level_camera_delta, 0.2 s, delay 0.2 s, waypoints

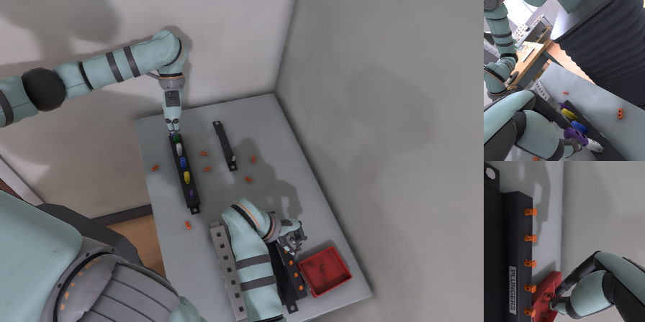R 200 798 251, 41 77 -48, 77 -1 64, 0, tips 13 30 105, 13 48 106, 6 36 61. L -121 734 549, 0 100 0, -20 0 98, 5, tips 13 -26 105, 14 -50 106, 6 -38 53. Base. Camera 865, 7 85 53, 100 -9 0

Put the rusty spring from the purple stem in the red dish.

R574507462502530502500t500501500i500499500m500500501 L500501500500499500495t501492498i500509497m500500500 B500500500
